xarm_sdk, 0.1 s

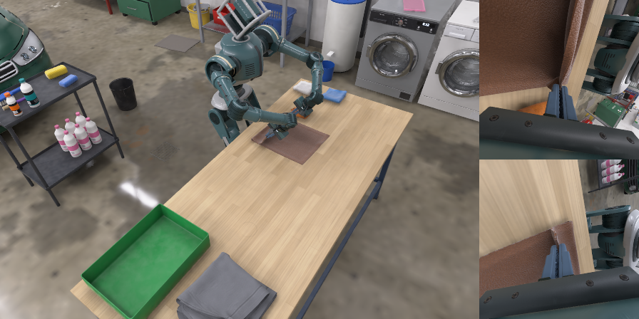R 341 -195 77, -64 1 -77, -77 4 64, 3. L 354 50 79, -64 -1 -76, -76 4 64, 3. Base. Camera 1149 -1467 1350, -45 56 -69, 80 59 -4
right.set_servo_cartesian([340.9, -194.8, 76.6, 140.4, -1.2, -92.2])
right.set_gripper_position(22)
left.set_servo_cartesian([353.5, 50.1, 78.6, 139.9, -2.1, -91.5])
left.set_gripper_position(24)
base.move(0.0, 0.0, 0.0)

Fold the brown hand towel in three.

right.set_servo_cartesian([345.9, -195.3, 71.5, 139.0, -1.6, -91.8])
right.set_gripper_position(0)
left.set_servo_cartesian([358.5, 50.0, 74.3, 138.6, -2.2, -91.4])
left.set_gripper_position(0)
base.move(-0.1, 0.2, 0.0)
